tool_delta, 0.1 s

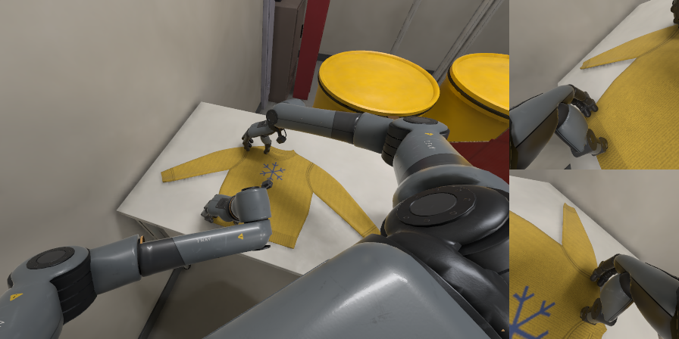R 10 639 587, 0 100 1, -94 -1 34, 52, tips 17 13 123, 27 81 125, 6 81 124, -16 81 121. L -88 643 307, 0 100 0, 89 0 -46, 52, tips 17 -13 123, 27 -81 125, 6 -81 124, -16 -81 121. Base. Head -29 53. Camera 660, 0 80 61, 100 0 0

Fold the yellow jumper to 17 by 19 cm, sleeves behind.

R500500502500500500501t500500500i500500500m500500500r500500500 L500500502500500500501t500500500i500500500m500500500r500500500 B500500500
